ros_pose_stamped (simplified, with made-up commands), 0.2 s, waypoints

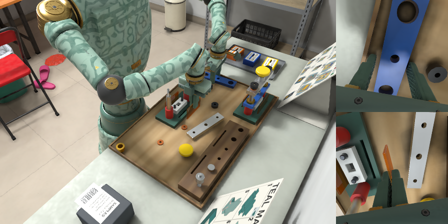R 468 -31 100, 1 -1 -100, 100 0 1, 3. L 407 245 22, 0 0 -100, 11 -99 0, 51. Base. Camera 870 -676 822, -45 54 -71, 79 61 -4
right_pose: {position: {x: 0.4684, y: -0.0306, z: 0.0999}, orientation: {x: 0.706, y: 0.708, z: 0.001, w: 0.007}}
right_gripper: {position: 0.0027}
left_pose: {position: {x: 0.4068, y: 0.2449, z: 0.0225}, orientation: {x: -0.999, y: -0.053, z: 0.000, w: 0.001}}
left_gripper: {position: 0.0510}
base: {forward: 0.0000, left: 0.0000, turn_left: 0.000}

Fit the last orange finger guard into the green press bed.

right_pose: {position: {x: 0.4302, y: -0.0202, z: 0.0884}, orientation: {x: 0.706, y: 0.708, z: -0.002, w: 0.003}}
right_gripper: {position: 0.0000}
base: {forward: 0.0002, left: -0.0002, turn_left: 0.000}
